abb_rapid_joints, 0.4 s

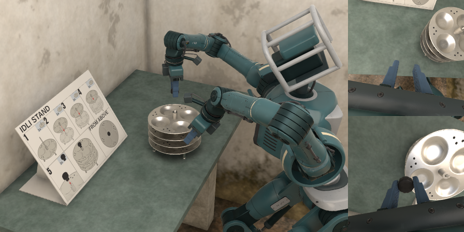R joints 105 60 -76 107 -74 113 -132, 404 -285 183, 0 0 -100, -5 100 0, 30. L joints 150 30 -120 124 -66 47 45, 385 32 197, 40 -32 -86, -62 -79 0, 32. Torso joints 248. Base. Camera 572 1268 1090, -9 -83 -55, -99 11 0
T_ROB_R: MoveAbsJ [104.6,59.6,-76.5,106.7,-74.4,112.8,-132.0], vmax, fine, tool0;
T_ROB_R: g_MoveTo 30.0;
T_ROB_L: MoveAbsJ [149.8,29.7,-120.2,123.8,-65.7,47.3,45.4], vmax, fine, tool0;
T_ROB_L: g_MoveTo 31.6;
Set_torso [248.4];
Set_base [0.0,0.0,0.0];

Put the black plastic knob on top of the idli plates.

T_ROB_R: MoveAbsJ [114.9,46.3,-86.6,103.2,-67.3,106.2,-143.2], vmax, fine, tool0;
T_ROB_R: g_MoveTo 0.0;
T_ROB_L: MoveAbsJ [149.8,29.6,-120.2,123.8,-65.7,47.2,45.5], vmax, fine, tool0;
Set_base [0.0,-0.1,0.0];
